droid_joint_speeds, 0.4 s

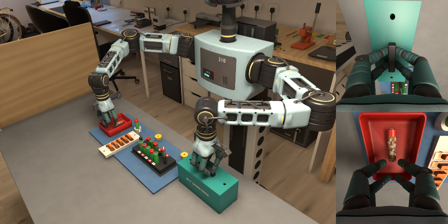R joints 105 52 -117 89 99 -75 -58, 520 -299 52, 0 0 -100, -2 100 0, 22, tips 18 -19 131, 19 20 131, -19 11 128, -19 -9 128. L joints 95 63 -93 112 93 -91 -131, 443 257 106, 0 0 -100, 100 1 0, 9, tips 19 12 130, 19 -13 130, -19 -13 130, -19 12 131. Torso joints 670. Base. Camera 916 725 753, -49 -68 -53, -78 62 -8

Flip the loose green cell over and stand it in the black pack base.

[0.38, 0.25, -0.01, 0.98, -0.50, 0.02, 1.17, 0.79, 0.000, -0.003, 0.000, 0.000, -0.002, 0.000, 0.000, 0.020, 0.008, 0.000, -0.025, 0.009, 0.00, 0.00, 0.00, 0.00, 0.00, 0.00, 0.00, 1.00, 0.000, 0.000, 0.000, 0.000, 0.000, 0.000, 0.000, 0.000, 0.000, 0.000, 0.000, 0.000, -0.001, 0.000, 0.000, 0.000]
